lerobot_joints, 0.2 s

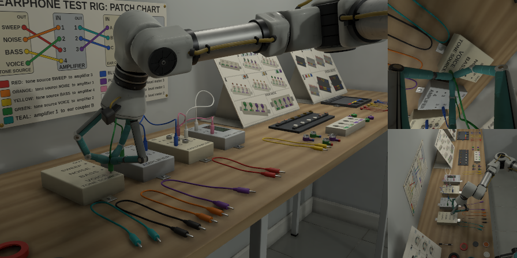R joints 95 48 -97 113 64 -74 70, 683 -187 38, 38 0 -93, 93 -1 38, 5, tips 0 -6 163, 9 5 166, -8 5 166. Torso joints 258. Base. Camera 67 282 318, 62 -75 -25, -77 -64 0
{"j1.pos": 95.2, "j2.pos": 47.9, "j3.pos": -97.1, "j4.pos": 113.0, "j5.pos": 64.5, "j6.pos": -74.5, "j7.pos": 70.1, "grip.pos": 3, "thumb_x.pos": 0.0, "thumb_y.pos": -6.2, "thumb_z.pos": 162.8, "index_x.pos": 9.2, "index_y.pos": 4.6, "index_z.pos": 166.0, "middle_x.pos": -8.4, "middle_y.pos": 4.7, "middle_z.pos": 165.9, "t1.pos": 258.4, "forward.pos": 0.0, "left.pos": 0.0, "turn_left.pos": 0.0}

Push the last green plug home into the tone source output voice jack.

{"j1.pos": 94.2, "j2.pos": 47.8, "j3.pos": -98.0, "j4.pos": 112.5, "j5.pos": 63.4, "j6.pos": -73.4, "j7.pos": 70.4, "grip.pos": 0, "thumb_x.pos": 0.0, "thumb_y.pos": 0.4, "thumb_z.pos": 160.2, "index_x.pos": -7.9, "index_y.pos": -3.8, "index_z.pos": 155.2, "middle_x.pos": 8.5, "middle_y.pos": -3.9, "middle_z.pos": 155.3, "t1.pos": 257.9, "forward.pos": -0.1, "left.pos": -0.1, "turn_left.pos": 0.0}
